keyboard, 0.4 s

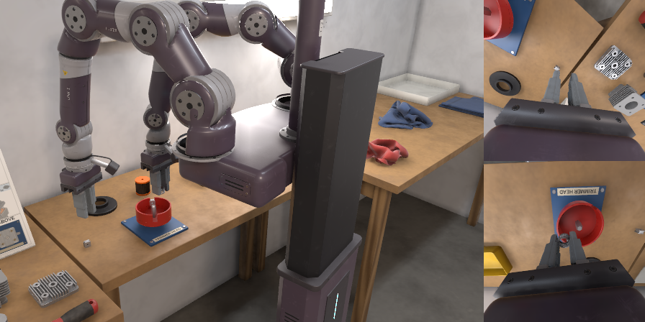R -213 643 1162, 1 100 1, -59 1 -80, 22. L -376 622 997, 2 100 0, -38 1 -92, 20. Base. Camera 1558, 2 43 90, 100 -4 0

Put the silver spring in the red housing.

R> a14 f1 s25 x5
